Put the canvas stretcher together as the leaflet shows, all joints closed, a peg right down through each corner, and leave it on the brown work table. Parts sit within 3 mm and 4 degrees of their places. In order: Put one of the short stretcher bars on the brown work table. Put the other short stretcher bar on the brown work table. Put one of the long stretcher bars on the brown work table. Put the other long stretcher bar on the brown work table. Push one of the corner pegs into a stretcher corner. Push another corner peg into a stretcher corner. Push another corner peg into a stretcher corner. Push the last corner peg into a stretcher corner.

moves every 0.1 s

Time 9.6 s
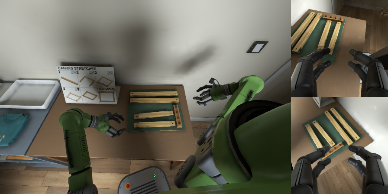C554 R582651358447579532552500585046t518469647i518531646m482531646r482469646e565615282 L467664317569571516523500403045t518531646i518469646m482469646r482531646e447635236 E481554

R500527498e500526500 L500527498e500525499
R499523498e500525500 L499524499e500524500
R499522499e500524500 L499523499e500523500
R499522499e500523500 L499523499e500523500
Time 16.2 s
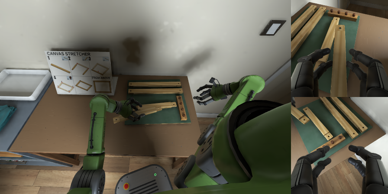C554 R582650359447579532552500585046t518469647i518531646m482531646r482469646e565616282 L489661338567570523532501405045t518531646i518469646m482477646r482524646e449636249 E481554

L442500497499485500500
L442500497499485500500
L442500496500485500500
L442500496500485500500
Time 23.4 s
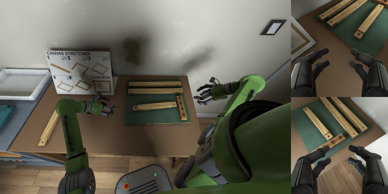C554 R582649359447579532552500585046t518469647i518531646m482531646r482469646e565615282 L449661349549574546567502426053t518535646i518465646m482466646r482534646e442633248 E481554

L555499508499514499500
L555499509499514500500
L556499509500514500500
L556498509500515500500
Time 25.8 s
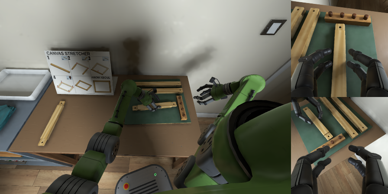C554 R582649358447579532552500585046t518469647i518531646m482531646r482469646e565615281 L519672358564577507511500401042t518530646i518471646m482471646r482528646e462622278 E481554

L500506499
Lt500501500
hold
L499498499
hold
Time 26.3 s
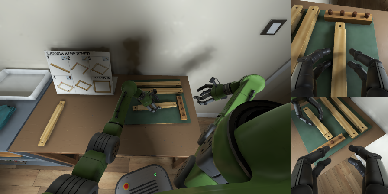C554 R582649358447579532552500585046t518469647i518531646m482531646r482469646e565615281 L519673358564577508511500401045t518531646i518470646m482470646r482530646e462622278 E481554

hold
hold
L499499499
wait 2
Lm500508502r500492502
Lm500516496r500484496
Lm500516496r500484496
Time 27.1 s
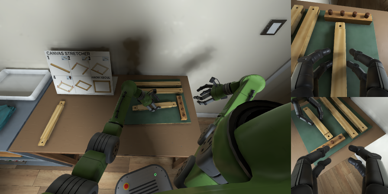C554 R582649358447579532552500585046t518469647i518531646m482531646r482469646e565615281 L519673358564577508511500401045t518531646i518470646m482476646r482524646e462622278 E481554

Lm500516495r500484495
Lm500516495r500484495
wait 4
L499491499
L499483499
L499477499
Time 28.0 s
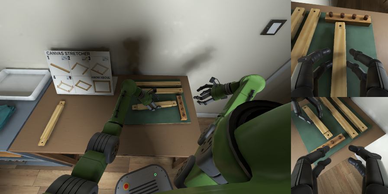C554 R582649358447579532552500585046t518469647i518531646m482531646r482469646e565615281 L519670358564577508512500401045t518531646i518470646m482477646r482523646e461621278 E481554

L500476498
L500477499
L500482499
L499490499
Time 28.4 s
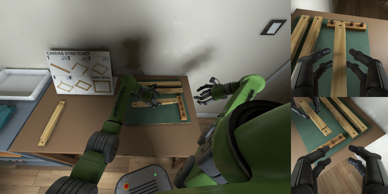C554 R582649358447579532552500585046t518469647i518531646m482531646r482469646e565615281 L519662358564577508512500401045t518531646i518470646m482477646r482523646e462619278 E481554

hold
hold
hold
B500499503
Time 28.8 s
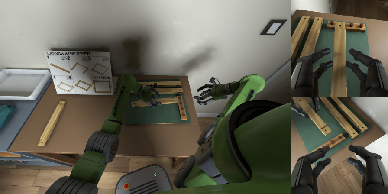C554 R582649358447579532552500585046t518469647i518531646m482531646r482469646e565615281 L519661358564577508512500401045t518531646i518470646m482477646r482523646e462619278 E481554

B500498513
B500496529
B500494544
B500492556
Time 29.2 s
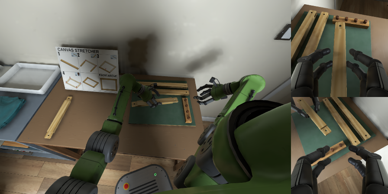C554 R582649358447579532552500585046t518469647i518531646m482531646r482469646e565615280 L519661358564577508512500401045t518531646i518470646m482477646r482523646e462619279 E481554

B501491566
B501491573
B500490577
B500490578
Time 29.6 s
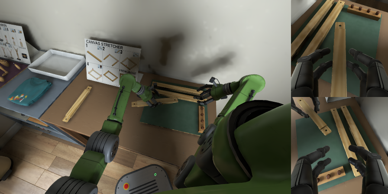C554 R582649358447579532552500585046t518469647i518531646m482531646r482469646e566615279 L519661358564577507511500401045t518531646i518470646m482477646r482523646e463619279 E481554

B500490574
B501491567
B500492557
B500494546
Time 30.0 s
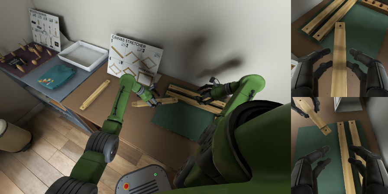C554 R582649358447579532552500585046t518469647i518531646m482531646r482469646e565615280 L519661358564577507511500401045t518531646i518470646m482477646r482523646e462619279 E481554

B500496531
B500498515
hold
hold
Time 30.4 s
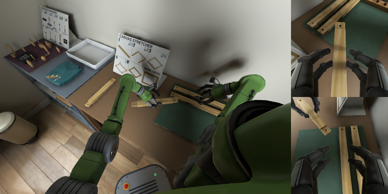C554 R582649358447579532552500585046t518469647i518531646m482531646r482469646e565615281 L519661358564577508511500401045t518531646i518470646m482477646r482523646e462619278 E481554

hold
hold
hold
L493499495500492500500
L487499491500485500500
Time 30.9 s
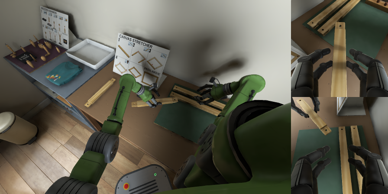C554 R582649358447579532552500585046t518469647i518531646m482531646r482469646e564615281 L518661358564577510515500401045t518531646i518470646m482477646r482523646e461620276 E481554

L484500488500481500500
L485499489500481500500
L485500489500481500500
L485499490500481500500
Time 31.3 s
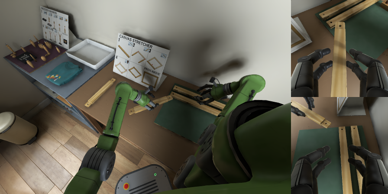C554 R582649358447579532552500585046t518469647i518531646m482531646r482469646e565615282 L512661354559577526541500409045t518531646i518470646m482477646r482523646e458627264 E481554

L485499490500481500500
L485499490500481500500
L485500489500481500500
L486500490500481500500
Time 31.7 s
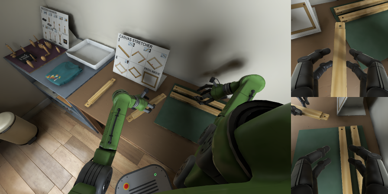C554 R582649358447579532552500585046t518469647i518531646m482531646r482469646e565615282 L506661351549577541564500423045t518531646i518470646m482477646r482523646e456630252 E481554

L486501490500481500500
L487502491500481500500
L488506491500483500500
L490509493501486500500
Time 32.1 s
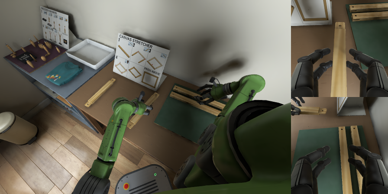C554 R582649359447579532552500585046t518469647i518531646m482531646r482469646e565615282 L500662348537577552582499442045t518531646i518470646m482477646r482523646e455632244 E481554

L493514495501492500500
L495517496
L497513498
L499504499500500500500
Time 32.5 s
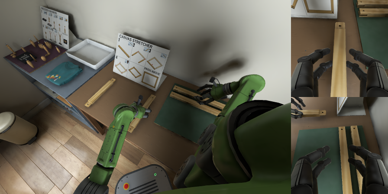C554 R582649359447579532552500585046t518469647i518531646m482531646r482469646e565615282 L498668347533576555586500448045t518531646i518470646m482477646r482523646e454634240 E481554

hold
hold
L500505498
L500510498
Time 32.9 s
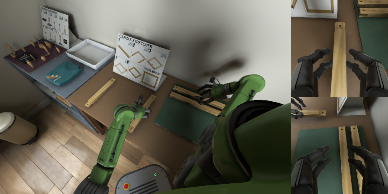C554 R582649359447579532552500585046t518469647i518531646m482531646r482469646e565615282 L498668347533576555586500448045t518531646i518470646m482477646r482523646e454634240 E481554

L499513498
L499511499
L499510499
L500508499
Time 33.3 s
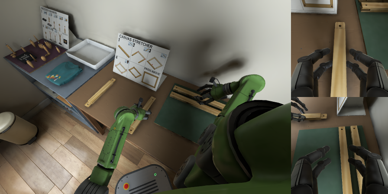C554 R582649359447579532552500585046t518469647i518531646m482531646r482469646e565615282 L498674347533577555586500448045t518531646i518470646m482477646r482523646e454635239 E481554

hold
hold
hold
R504508501500499500500 Lm500512497r500488497
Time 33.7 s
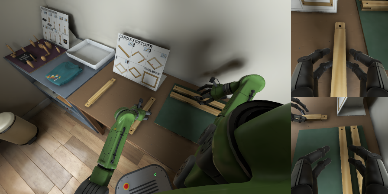C554 R582649359447579532552500585046t518469647i518531646m482531646r482469646e565615282 L498675347533577555586500448045t518531646i518470646m482477646r482523646e454636239 E481554

R510517504500498500500 Lm500504499r500496499
R514526506500498500500 Lm500499500r500501500
R515529506500498499500 L500498499t500502500i500498500m500499500r500501500
R510527503 L499489499t500503500i500497500m500498500r500502500
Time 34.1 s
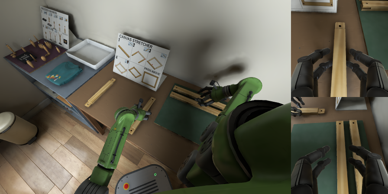C554 R587659361446579530549501587046t518469647i518531646m482531646r482469646e569617286 L498675347533577555586500448046t518531646i518469646m482475646r482525646e454636239 E481554

R505521501 L499477499t500504500i500496500m500498500r500502500
R501512499501500499500 L497468501t500503500i500496500m500497500r500503500
L493465503t500501500i500499500m500492500r500508500
L486463509
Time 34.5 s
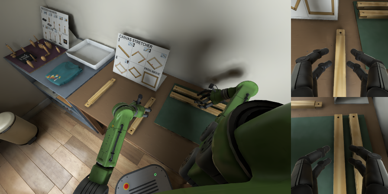C554 R589665361446579530549500587046t518469647i518531646m482531646r482469646e570619286 L497664348533576555586500448053t518535646i518466646m482471646r482529646e454633241 E481554

L479462514
R499499499 L471463520
L465463523
L463462525i500499500e495485531
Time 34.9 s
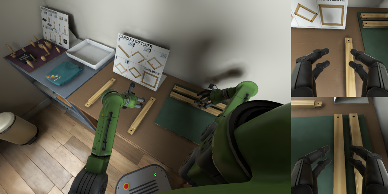C554 R588665361446579530549500587046t518469647i518531646m482531646r482469646e569620286 L486649355534576555586500448053t518535646i518466646m482466646r482534646e453628249 E481554

L463462525e493484534
L463461525e491482535
L463462525500500501500
L463462525
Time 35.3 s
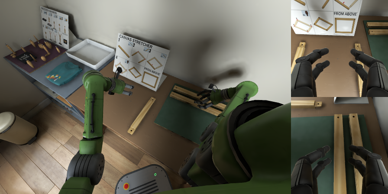C554 R589665361446579530549500587046t518469647i518531646m482531646r482469646e569620286 L471634366534577555585500448053t518535646i518465646m482466646r482534646e450621263 E481554

L464463524
L466465521500500500500
L471469518
L478477514
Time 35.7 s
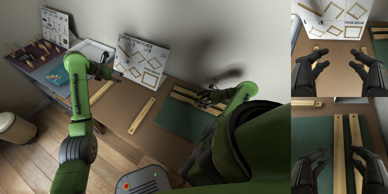C554 R589665361447579530549500587046t518469647i518531646m482531646r482469646e570620286 L458620375534577554585500448053t518535646i518465646m482466646r482534646e444610274 E481554

L485484509
L492492504
hold
hold
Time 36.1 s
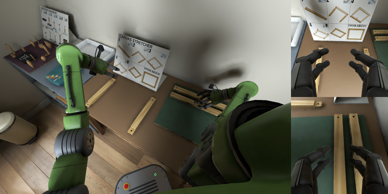C554 R589665361446579530549500587046t518469647i518531646m482531646r482469646e570620286 L454616378534577554585500448053t518535646i518465646m482466646r482534646e442607278 E481554

hold
hold
hold
L499500498
hold
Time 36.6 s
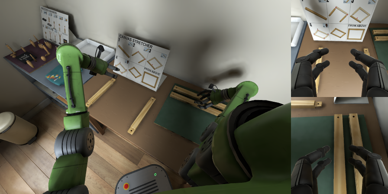C554 R589665361446579530549500587046t518469647i518531646m482531646r482469646e570620286 L454616378533577555585500448053t518535646i518465646m482466646r482534646e442607278 E481554

hold
hold
R499505498
R498511497500499500500
R498513497
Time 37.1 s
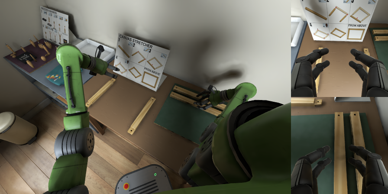C554 R588668361446579530548500588046t518469647i518531646m482531646r482469646e569621285 L454616378533577555585500448053t518535646i518465646m482466646r482534646e442607278 E481554

R499511499
R500510499
R500509499
R499505499
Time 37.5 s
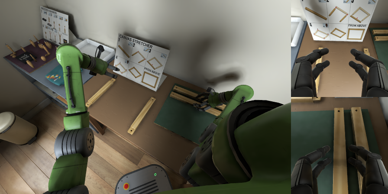C554 R588672361446579530548500588046t518469647i518531646m482531646r482469646e569622286 L454616378533577555585500448053t518535646i518465646m482466646r482534646e442607278 E481554

hold
R499500498
hold
Rm500491500r500509500
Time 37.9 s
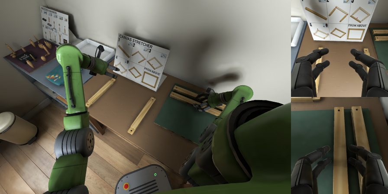C554 R588673361446579530548500588046t518469647i518531646m482531646r482469646e569623285 L454616378533577555585500448053t518535646i518465646m482466646r482534646e442607278 E481554

Rm500488499r500512499
Rm500484496r500516496
Rm500484495r500516495
Rm500484495r500516495
Rm500484495r500516495
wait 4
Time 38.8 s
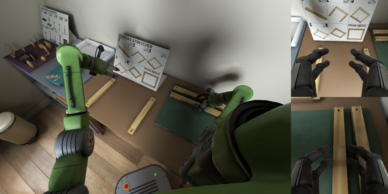C554 R588673361446579530548500588046t518469647i518531646m482524646r482477646e569623285 L454616378533577555585500448053t518535646i518465646m482466646r482534646e442607277 E481554

R500488499
R499477499
R493470500
R484471502
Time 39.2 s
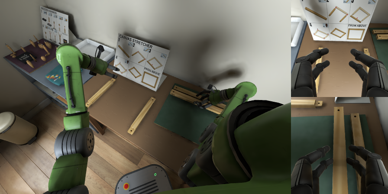C554 R586665361446579530548500588046t518469647i518531646m482524646r482477646e569620285 L454616378533577555585500448053t518535646i518465646m482466646r482534646e442607277 E481554

R470479505e487499498
R457489507e481505495
R448497509500499501500e478508494
R446498509e478507493
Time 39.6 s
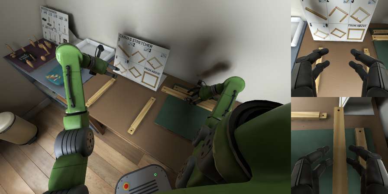C554 R569660364446579529548500588046t518469647i518531646m482524646r482477646e561620283 L454616378533577555585500448053t518535646i518465646m482466646r482534646e442606278 E481554

R445499508e479507493
R445499507500499500500e480507492 Le500499501
R445498505
R445498503
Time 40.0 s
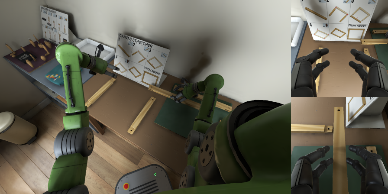C554 R547660368446579529547500588046t518469647i518531646m482524646r482477646e553623279 L454615378533577555585500448053t518535646i518465646m482466646r482534646e443606278 E481554

R445499501501499501500
R445499500
R445499499
R445499497
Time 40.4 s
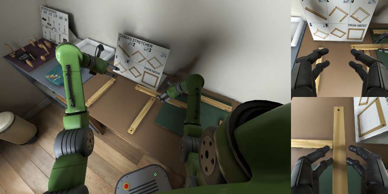C554 R524660368446579529546500589046t518469647i518531646m482524646r482477646e547624275 L454615378533577555585500448053t518535646i518465646m482466646r482534646e443606278 E481554

R444499495500499501500
R445498494
R445499492
R446499491500499500500
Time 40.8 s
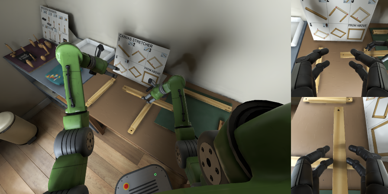C554 R502660366445579528546500589046t518469647i518531646m482524646r482477646e543625273 L454615378533577555585500448053t518535646i518465646m482466646r482534646e443606278 E481554

R446499489
R446499488
R446499486
R447498485500499501500
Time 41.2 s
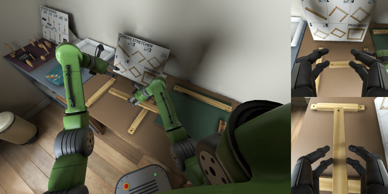C554 R479660361446579527545500589046t518469647i518531646m482524646r482477646e539625272 L454615378533577555585500448053t518535646i518465646m482466646r482534646e443606278 E481554

R447498483
R448499482
R449499480
R449499479501499501500
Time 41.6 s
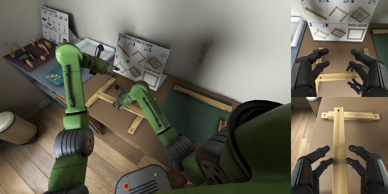C554 R458660354445579527544500590046t518469647i518531646m482524646r482477646e534625273 L454615378533577555585500448053t518535646i518465646m482466646r482534646e443606278 E481554

R450499477
R450498476500499500500
R451499475500499500500
R454500476
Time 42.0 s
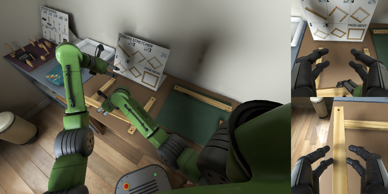C554 R437660345445579527543500590046t518469647i518531646m482524646r482477646e528624275 L454615378533577555585500448053t518535646i518465646m482466646r482534646e443606278 E481554

R462505480
R472510485
R485516491
R494517496
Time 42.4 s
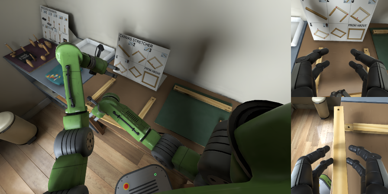C554 R427665339445579526543500590046t518469647i518531646m482524646r482477646e522624275 L454615378533577555585500448053t518535646i518465646m482466646r482534646e443606278 E481554

R500512499
hold
hold
hold
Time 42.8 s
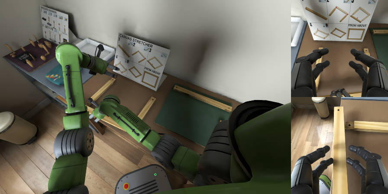C554 R427667339444579526543500590046t518469647i518531646m482524646r482477646e522625275 L454615378534577555585500448053t518535646i518465646m482466646r482534646e443606278 E481554

hold
hold
hold
R501499500 L501499499
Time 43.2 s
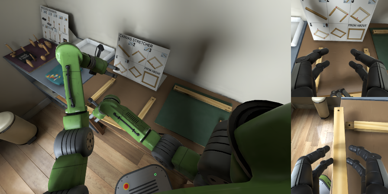C554 R427667339444579526543500590046t518469647i518531646m482524646r482477646e522625275 L454615378534577555585500448053t518535646i518465646m482466646r482534646e443606278 E481554

hold
hold
R501499499
hold
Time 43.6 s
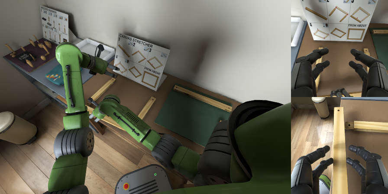C554 R427667340444579526543500590046t518469647i518531646m482524646r482477646e522625275 L454615378534577555585500448053t518535646i518465646m482466646r482534646e443606278 E481554

R501502499500499500500e500495501
R502506500e500496501
R502510501e500499501
R502512500e500503501
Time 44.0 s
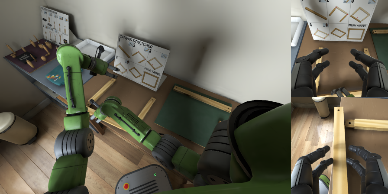C554 R427671340444579526542500591046t518469647i518531646m482524646r482477646e523625275 L454617378534577555585500448053t518535646i518465646m482466646r482534646e443607277 E481554

R501510500e500503500
R501510499e499504501 Le500499501
R500506499
hold
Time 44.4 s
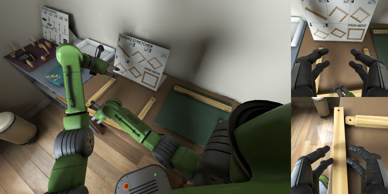C554 R427674340444579526542500591046t518469647i518531646m482524646r482477646e523626275 L454616378534577555585500448053t518535646i518465646m482466646r482534646e443606277 E481554

hold
hold
R505499497
R510499495
R512499493
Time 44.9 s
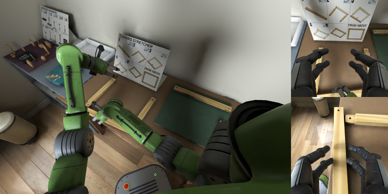C554 R430675339444579526542500591046t518469647i518531646m482524646r482477646e524627274 L454616378534577555585500448053t518535646i518465646m482466646r482534646e443606277 E481554

R512499493
R511499493
R511499494
R511499495
